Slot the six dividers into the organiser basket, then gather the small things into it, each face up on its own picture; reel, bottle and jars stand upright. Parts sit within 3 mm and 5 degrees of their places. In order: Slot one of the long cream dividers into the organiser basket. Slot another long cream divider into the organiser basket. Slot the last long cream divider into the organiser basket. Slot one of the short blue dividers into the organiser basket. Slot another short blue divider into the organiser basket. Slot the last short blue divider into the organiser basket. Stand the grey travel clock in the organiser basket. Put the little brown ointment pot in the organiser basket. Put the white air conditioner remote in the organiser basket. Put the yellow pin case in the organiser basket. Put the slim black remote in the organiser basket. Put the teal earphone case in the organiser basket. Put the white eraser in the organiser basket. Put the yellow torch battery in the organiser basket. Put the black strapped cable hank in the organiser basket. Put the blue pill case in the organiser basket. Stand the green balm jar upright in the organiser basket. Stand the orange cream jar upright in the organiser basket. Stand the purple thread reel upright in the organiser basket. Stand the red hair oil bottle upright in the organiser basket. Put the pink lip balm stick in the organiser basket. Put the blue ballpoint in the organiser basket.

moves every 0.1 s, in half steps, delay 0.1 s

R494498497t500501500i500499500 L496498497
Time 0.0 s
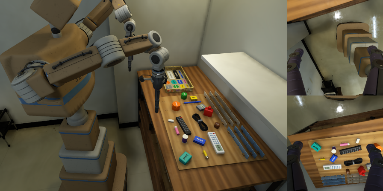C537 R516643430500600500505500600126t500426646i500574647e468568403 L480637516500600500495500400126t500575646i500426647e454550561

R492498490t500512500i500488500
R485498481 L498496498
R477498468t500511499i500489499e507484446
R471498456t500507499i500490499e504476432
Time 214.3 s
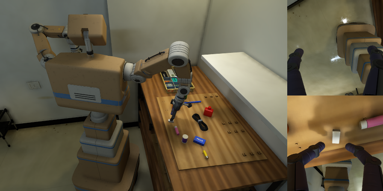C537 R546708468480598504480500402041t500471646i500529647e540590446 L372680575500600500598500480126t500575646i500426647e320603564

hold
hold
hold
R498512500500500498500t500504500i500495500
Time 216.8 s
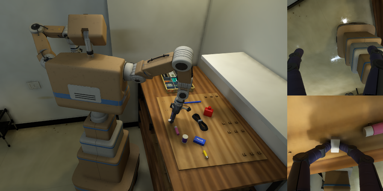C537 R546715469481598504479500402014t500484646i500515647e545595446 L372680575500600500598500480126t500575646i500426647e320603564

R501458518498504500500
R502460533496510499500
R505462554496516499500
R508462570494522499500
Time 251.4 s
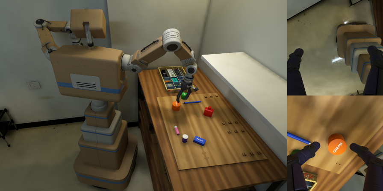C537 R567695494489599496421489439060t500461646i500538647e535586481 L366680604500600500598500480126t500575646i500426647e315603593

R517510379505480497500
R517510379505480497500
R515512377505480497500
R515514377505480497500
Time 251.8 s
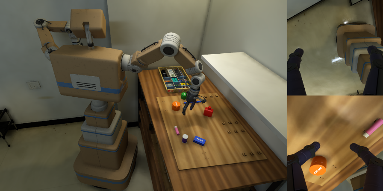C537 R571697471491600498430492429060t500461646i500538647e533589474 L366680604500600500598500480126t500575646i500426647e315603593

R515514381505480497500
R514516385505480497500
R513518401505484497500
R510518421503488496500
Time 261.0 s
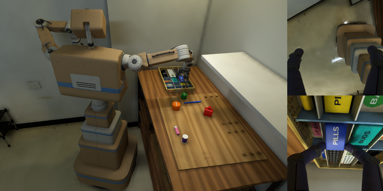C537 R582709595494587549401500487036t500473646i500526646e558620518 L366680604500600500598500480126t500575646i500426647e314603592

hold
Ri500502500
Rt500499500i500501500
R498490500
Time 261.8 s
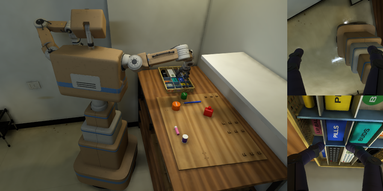C537 R582707595494587549401500487042t500471646i500529646e558619517 L366680604500600500598500480126t500575646i500426647e314603592

hold
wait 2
R497482495498498498500t500491500i500509500
R495468491499494496500t500487500i500513500
R496464479498486489500
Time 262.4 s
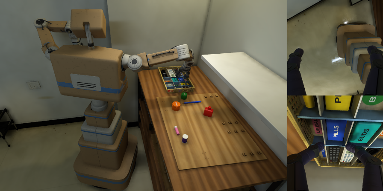C537 R582707595494587549401500487042t500470646i500529646e558619517 L366680604500600500598500480126t500575646i500426647e314603592

R494468464493478483500
R492472450490468476500
R493476438487458469500
R492482432483454469500
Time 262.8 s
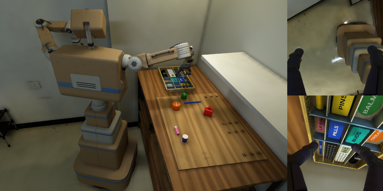C537 R581700588497590544405512470067t500458646i500541646e557614511 L366680604500600500598500480126t500575646i500426647e314603592

R490486427481454468500
R491490425481454468500
R489492423481452470500e476450484
R489494421479452472500
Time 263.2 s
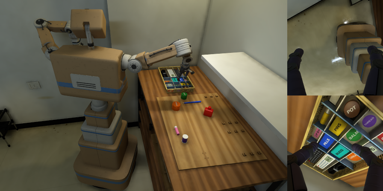C537 R581698573506594534427527438068t500457646i500542646e554605504 L366680604500600500598500480126t500575646i500426647e314603592

R489494423476454474500
R489496423474454475500
R491498425474452477500
R490500427473452479500
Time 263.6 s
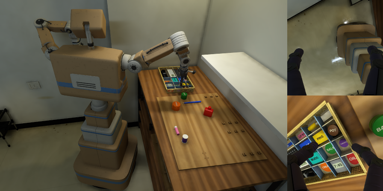C537 R579697555516596522460526412068t500457646i500542646e548594501 L366680604500600500598500480126t500575646i500426647e315603593

R490502429473454481500
R491504437474458485500
R493506446478462488500
R493508456481470491500
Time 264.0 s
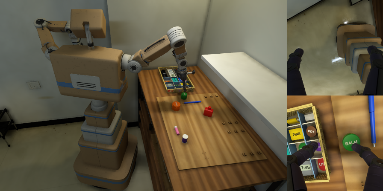C537 R578698540525596510496512401068t500457646i500542646e544589500 L366680604500600500598500480126t500575646i500426647e315603593

R494510466487478494500
R496516479490486496500
R498518489
R499510496498498500500
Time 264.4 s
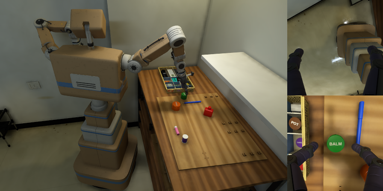C537 R578701533529596505514501401068t500457646i500542646e544588500 L366680604500600500598500480126t500575646i500426647e315603593

hold
hold
R498512502t500505500i500495500
R498524502
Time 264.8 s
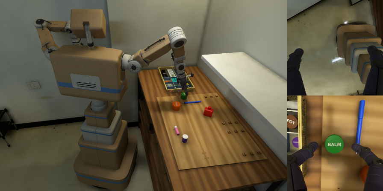C537 R578703532529596504515500401068t500457646i500542646e545589501 L366680604500600500598500480126t500575646i500426647e315603593

R498524502502500498500t500505500i500495500
R498516500t500505500i500495500
R498506498t500505500i500495500
Rt500505500i500495500
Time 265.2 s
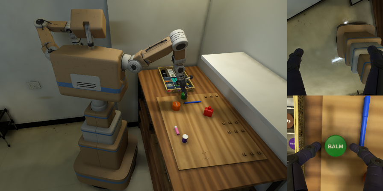C537 R578708533529595505515500401058t500462646i500537646e548594501 L366680604500600500598500480126t500575646i500426647e315603593

Rt500505500i500495500
Rt500505500i500495500
Rt500505500i500495500
Rt500505500i500495500
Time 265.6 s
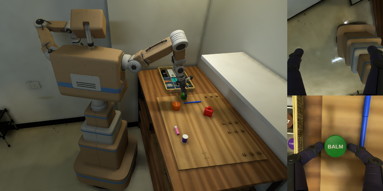C537 R578709533529595505515501401045t500469646i500531646e548594501 L366680604500600500598500480126t500575646i500426647e314603593

Rt500500501i500499500
Rt500504499i500494499
R498494500t500508498i500487497
R498478500t500511496i500483495
R498460500500498500500
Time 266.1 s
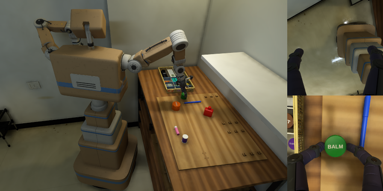C537 R578708533529595505515501401039t500472646i500528646e548594502 L366680604500600500598500480126t500575646i500426647e315603593

R495450507500494500500t500512497i500483495
R493448517498490502500e474466510
R494456533498482502500e482478511
R491464549500474502500e498496502
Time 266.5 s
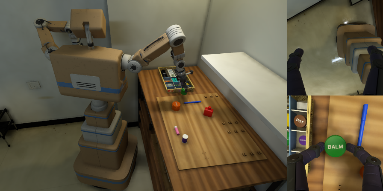C537 R577698536529596506521500402039t500473646i500528646e543587501 L366680604500600500598500480126t500575646i500426647e314603593

R488474569500464502500e507506509
R486482583500456502500e509506530
R483488588500452502500
R483494588502454500500
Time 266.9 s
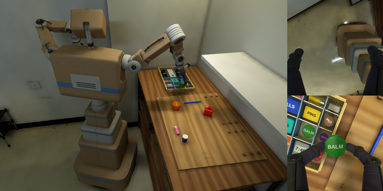C537 R574694553524596513549500413039t500473646i500528646e543587504 L366680604500600500598500480126t500575646i500426647e315603593

R485502576502460498500
R487506565502464498500
R489512549504472499500
R492516533502482498500
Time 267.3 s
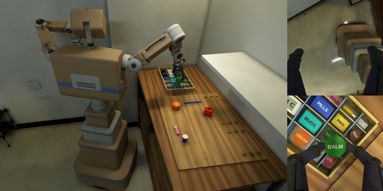C537 R571695569520596520572500431039t500473646i500528646e545589514 L366680604500600500598500480126t500575646i500426647e314603592

R495520517502490498500
R497520506
R498510500
R498500498
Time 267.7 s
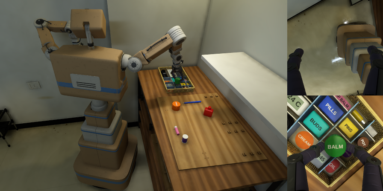C537 R570700573519596523577500436039t500473646i500528646e547593518 L366680604500600500598500480126t500575646i500426647e314603592

hold
hold
R498512500
R496526499502500498500
R498530498
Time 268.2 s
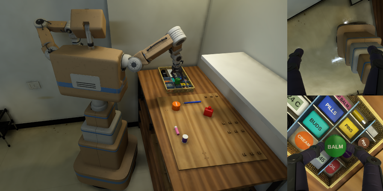C537 R570702573519596523577500436039t500473646i500528646e548594518 L366680604500600500598500480126t500575646i500426647e314603592

R498526498
R498520498
R498510498
hold
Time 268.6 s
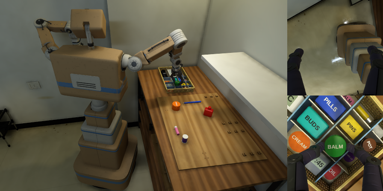C537 R570708573519595523577500436039t500473646i500528646e550599520 L366680604500600500598500480126t500575646i500426647e314603592

R498498500
hold
hold
Rt500509498i500487497
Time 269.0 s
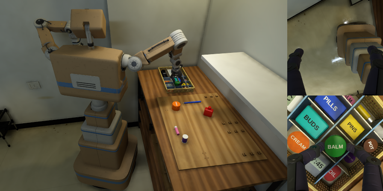C537 R570709573520595524577500436039t500473646i500528646e550599520 L366680604500600500598500480126t500575646i500426647e314603592

Rt500503499i500496499
Rt500499500i500501500
Rt500497500i500503500
Rt500496500i500504500
hold
Rt500497500i500502500
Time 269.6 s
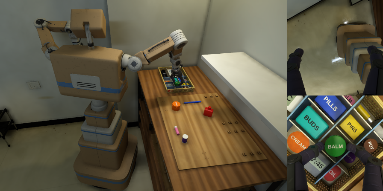C537 R570709573520595524577500436047t500468646i500532646e550599520 L366680604500600500598500480126t500575646i500426647e314603592

hold
R498494498
R498486498
R496478497
R496484497
R498492498
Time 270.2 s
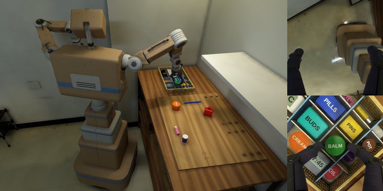C537 R570707573520595524577500436049t500467646i500532646e550598519 L366680604500600500598500480126t500575646i500426647e314603592

hold
hold
R495484495t500494500i500506500
R492472486t500485500i500516500
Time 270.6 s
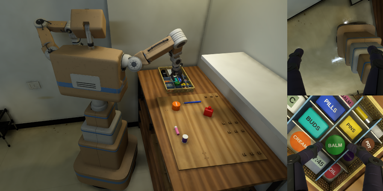C537 R570706573520595524577500436049t500467646i500533646e550597519 L366680604500600500598500480126t500575646i500426647e314603592

R485472471498498502500i500515500
R477478455495498503500
R467482433491498505500e482470466
R460484416491498507500e477468459
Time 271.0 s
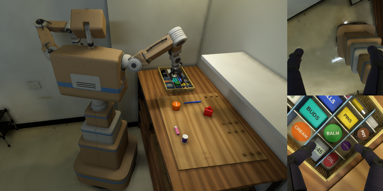C537 R567701565518596522577500437078t500452646i500547646e548593513 L366680604500600500598500480126t500575646i500426647e314603592

R456488403490498508500t500499500
R458492393488498510500
R467494389486498510500e477486433
R477494386486496510500e476492429
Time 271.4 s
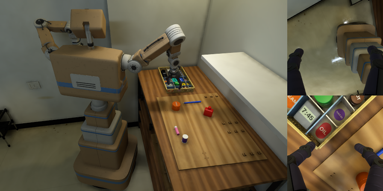C537 R558699543512598514578500438080t500452646i500548646e542586501 L366680604500600500598500480126t500575646i500426647e314603592

R488496384488496510500e470488440
R498498386488498510500
R502500393488498508500
R507500404488498508500
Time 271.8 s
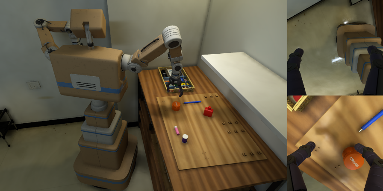C537 R557699519505600506580500440080t500451646i500548646e536584487 L366680604500600500598500480126t500575646i500426647e314603593

R506500422491498507500
R505502438493498505500
R503506460
R500510478496500501500
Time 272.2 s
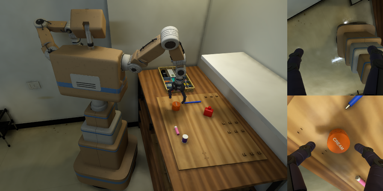C537 R558700503500600501581501441080t500451646i500548646e533583482 L366680604500600500598500480126t500575646i500426647e315603593

R499508492
hold
hold
hold
R498512498t500505500i500495500
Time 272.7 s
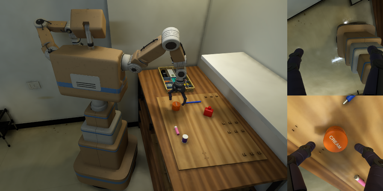C537 R558702501500600500581500441080t500451646i500548646e534585482 L366680604500600500598500480126t500575646i500426647e315603593

R498526498502500498500
R498526500i500495500
R500516498t500503500i500495500
Rt500504500i500495500
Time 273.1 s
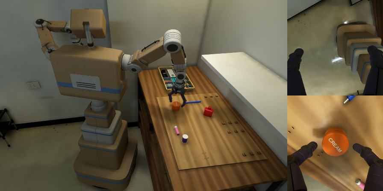C537 R558706501500600500581500441071t500456646i500544646e537588481 L366680604500600500598500480126t500575646i500426647e315603593

R498498500t500504500i500495500
Rt500505500i500495500
Rt500505500i500495500
R498498498t500505500i500495500
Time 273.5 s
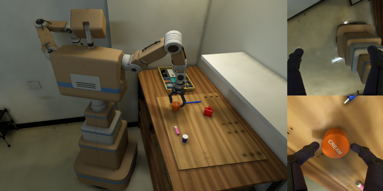C537 R558708501500600501581500441062t500460646i500538646e537588481 L366680604500600500598500480126t500575646i500426647e315603593

Rt500505500i500495500
Rt500505500i500495500
Rt500501500i500499500
Rt500506499i500490498
Rt500512498i500481496
Rt500516496i500476494
R498498500
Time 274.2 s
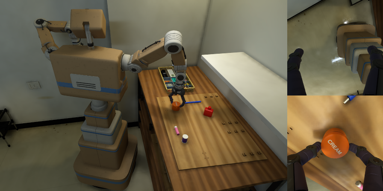C537 R559708501500600501581500441050t500466646i500533646e537589481 L366680604500600500598500480126t500575646i500426647e315603593

Rt500517496i500476494
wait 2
R498480500
R500460502
R500452514500504500500
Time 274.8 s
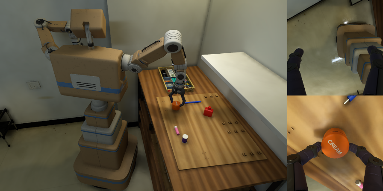C537 R559705502500600501581500441049t500467646i500533646e537588481 L366680604500600500598500480126t500575646i500426647e315603593

R501452529500508500500
R505458552500514500500
R507464576500520500500e511504516
R509472591500524500500e533526510
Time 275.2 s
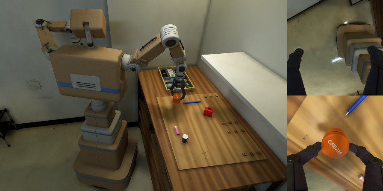C537 R559697509500600500577500436049t500467646i500533646e533582485 L366680604500600500598500480126t500575646i500426647e315603593

R509480599500528500500e544528530
R508486603500528500500
R504490604502528500500
R499490601502528500500
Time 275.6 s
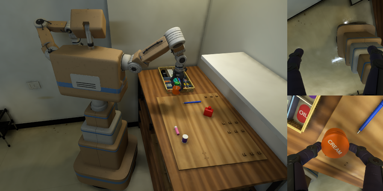C537 R561693533500600499561499420049t500467646i500533646e540587492 L366680604500600500598500480126t500575646i500426647e315603593

R495492599502526500500
R491494600502526498500
R486494601502528498500
R479496606502530500500
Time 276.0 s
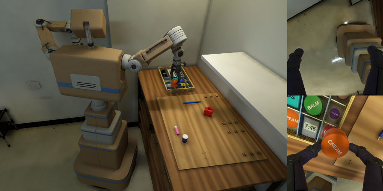C537 R560692555500600499543499410049t500467646i500533646e546590508 L366680604500600500598500480126t500575646i500426647e315603593

R474498611502530500500
R474502603502526498500
R476506593502524498500
R481508574502520500500e491524565
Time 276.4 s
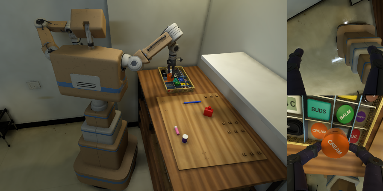C537 R555693578500600499522499402049t500467646i500533646e544592529 L366680604500600500598500480126t500575646i500426647e315603592

R487510553502514500500
R491516529502508500500
R496516511
R497510504
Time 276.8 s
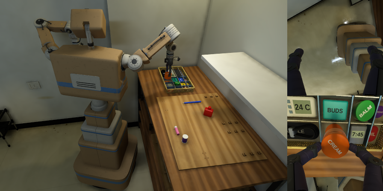C537 R552697588500600499513499401049t500467646i500533646e542597540 L366680604500600500598500480126t500575646i500426647e314603592

R498500500502500498500
hold
hold
R499514496
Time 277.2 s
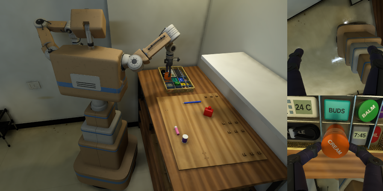C537 R552698589500600500512500401049t500467646i500533646e542598540 L366680604500600500598500480126t500575646i500426647e314603592

R499532496
R501540496
R500536498
R498526498
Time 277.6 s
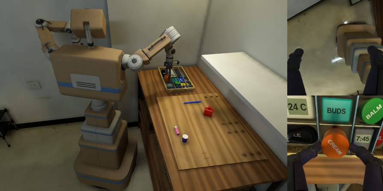C537 R552704589500600500513500401049t500467646i500533646e543601542 L366680604500600500598500480126t500575646i500426647e314603592

R498514498502500500500
R498504498
hold
hold
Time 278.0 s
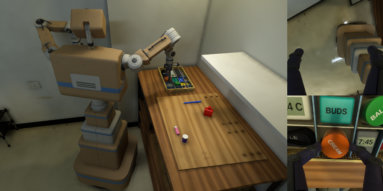C537 R552708589500600500512500401049t500467646i500533646e544604543 L366680604500600500598500480126t500575646i500426647e314603592

R498498498t500508499i500487498
Rt500499500i500499500
R498496498t500498500i500502500
Rt500496500i500504500
Rt500496500i500505500
Rt500496500i500505500
